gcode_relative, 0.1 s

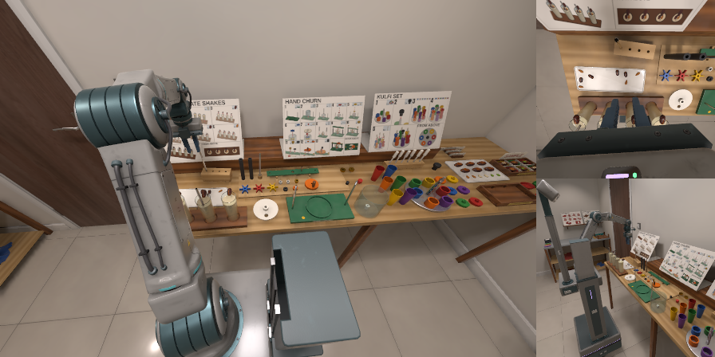R 164 -546 280, 0 1 -100, -100 -10 0, 24. Base. Head -95 47. Camera -83 70 736, -6 -69 -73, -100 8 0

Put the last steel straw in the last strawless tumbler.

G91 G1 X3.9 Y-23.7 Z2.8
